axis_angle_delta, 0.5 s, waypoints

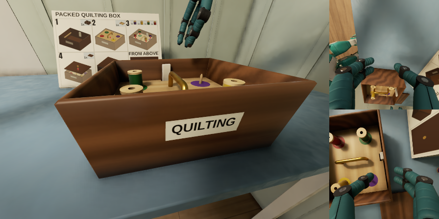R 465 -241 165, 11 29 -95, 94 -34 1, 44, tips 0 -31 145, 12 30 147, -12 29 146. L 434 186 191, -5 -26 -96, 99 -16 0, 44, tips 0 31 146, 12 -30 147, -12 -30 147. Base. Head -25 32. Camera 180 -39 159, 77 -37 -52, -43 -90 0

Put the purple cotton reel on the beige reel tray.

right position: 11.9 -9.1 -0.7; rotation: 0.00 0.01 -1.00 32.7; gripper: 4.4; thumb: 0.0 0.0 0.0; index: 0.0 0.1 0.0; middle: 0.0 0.0 0.0
left position: 0.0 0.0 -0.1; rotation: 0.36 0.92 -0.15 0.1; gripper: 4.4; thumb: 0.0 0.0 0.0; index: 0.0 0.0 0.0; middle: 0.0 0.0 0.0
base: 0.0 0.0 0.0
head: 0.1 0.0
